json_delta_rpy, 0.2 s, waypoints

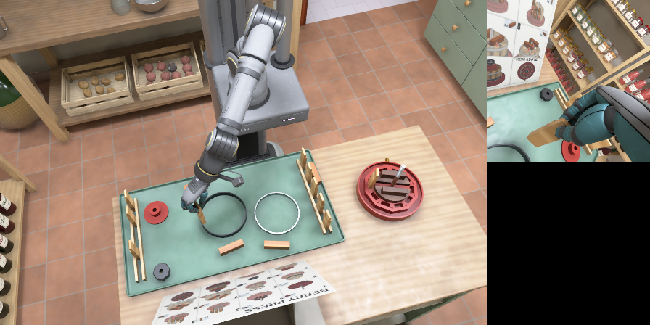R 482 -240 195, 0 -1 -100, 37 -93 1, 3, tips 13 33 105, 18 49 105, 4 49 105. Base. Camera 943 -174 1128, -51 8 -85, 23 97 -5

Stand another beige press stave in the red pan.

{"arm": {"position": {"x": 9.0, "y": 71.4, "z": 10.8}, "rotation": {"roll": 0.0, "pitch": 0.0, "yaw": 8.0}, "grip": 0.00, "thumb": {"thumb_x": -0.2, "thumb_y": 11.5, "thumb_z": -4.1}, "index": {"index_x": -0.3, "index_y": -5.7, "index_z": -1.0}, "middle": {"middle_x": 0.1, "middle_y": -5.6, "middle_z": -2.4}}}
